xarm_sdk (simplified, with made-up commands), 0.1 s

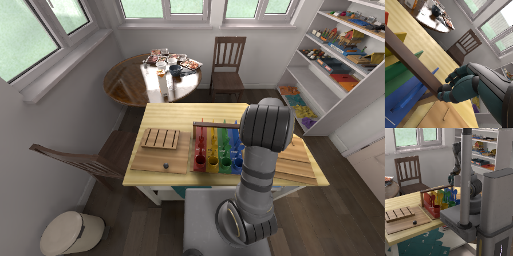R 499 -138 173, 0 0 -100, 100 -4 0, 23, tips 14 25 106, 17 64 105, 4 57 108. Base. Head 0 52. Camera 14 159 751, 62 0 -78, 0 -100 0
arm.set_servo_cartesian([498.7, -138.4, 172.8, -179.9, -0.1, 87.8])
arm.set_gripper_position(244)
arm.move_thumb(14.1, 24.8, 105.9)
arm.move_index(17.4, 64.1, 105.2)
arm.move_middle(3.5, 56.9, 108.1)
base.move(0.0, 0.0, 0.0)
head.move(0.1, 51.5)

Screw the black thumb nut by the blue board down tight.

arm.set_servo_cartesian([500.8, -137.9, 171.9, -180.0, -0.1, 76.3])
arm.set_gripper_position(91)
arm.move_thumb(15.9, 50.1, 97.3)
arm.move_index(17.4, 64.3, 105.2)
arm.move_middle(4.0, 41.0, 102.4)
base.move(0.2, 0.0, 0.0)
